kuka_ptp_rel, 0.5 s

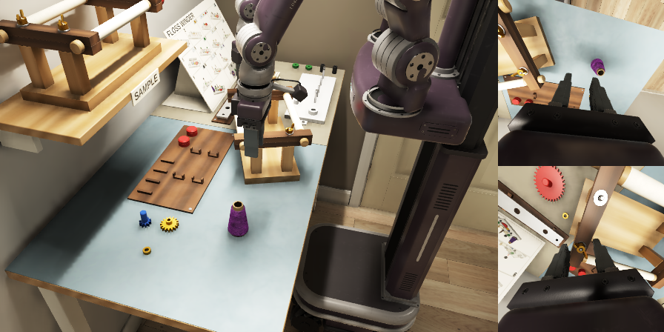R joints -24 26 33 80 0 39 -27, 451 -10 153, 1 1 -100, -78 62 0, 45. L joints 30 15 16 119 0 30 -30, 338 349 199, 0 0 -100, 0 100 0, 36. Torso joints 734. Base. Camera 177 1026 700, 19 -76 -63, -97 -26 1

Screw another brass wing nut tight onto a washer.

R: PTP_REL {A1 -0.05, A2 -0.08, A3 0.04, A4 0.06, A5 -0.17, A6 -0.17, A7 -0.03}
R: GRIP(8.2)
